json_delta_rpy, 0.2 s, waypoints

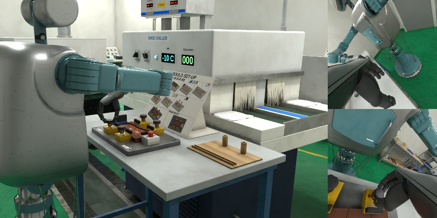R 394 56 83, 1 0 -100, -72 69 -1, 24, tips 15 27 124, 24 67 125, 6 66 125. L 419 423 153, 0 0 -100, 43 90 0, 64, tips 15 -7 124, 21 -87 126, 4 -86 125. Base. Camera -454 -997 442, 74 64 -23, 66 -75 1

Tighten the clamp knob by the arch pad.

{"right": {"position": {"x": 0.0, "y": -0.9, "z": -0.2}, "rotation": {"roll": 0.0, "pitch": 0.0, "yaw": -26.0}, "grip": 0.10, "thumb": {"thumb_x": 2.0, "thumb_y": 15.9, "thumb_z": -4.0}, "index": {"index_x": -1.0, "index_y": -8.0, "index_z": -2.2}, "middle": {"middle_x": -0.6, "middle_y": -9.0, "middle_z": -3.1}}, "left": {"position": {"x": -0.1, "y": 0.2, "z": -0.2}, "rotation": {"roll": 0.1, "pitch": 0.0, "yaw": 0.0}, "thumb": {"thumb_x": 0.1, "thumb_y": 0.0, "thumb_z": 0.0}, "index": {"index_x": 0.0, "index_y": -0.4, "index_z": 0.0}, "middle": {"middle_x": 0.1, "middle_y": 0.3, "middle_z": 0.0}}}
